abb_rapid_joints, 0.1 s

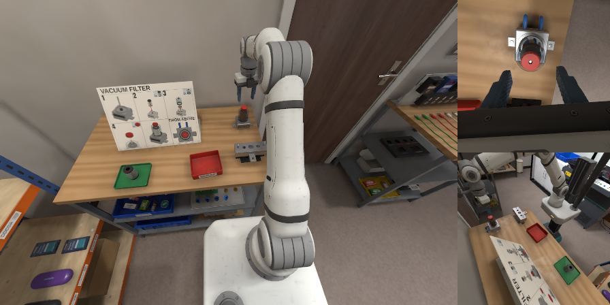R joints 0 39 70 0 71 168, 701 -5 184, 0 -1 -100, 20 -98 0, 60. Torso joints 483. Camera -2 143 657, 61 -5 -79, -9 -100 0
MoveAbsJ [0.4,38.7,70.4,-0.3,71.1,168.3], vmax, fine, tool0;
g_MoveTo 59.5;
Set_torso [483.4];

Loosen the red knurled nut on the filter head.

MoveAbsJ [0.1,39.5,72.5,-0.3,68.3,168.6], vmax, fine, tool0;
g_MoveTo 46.2;
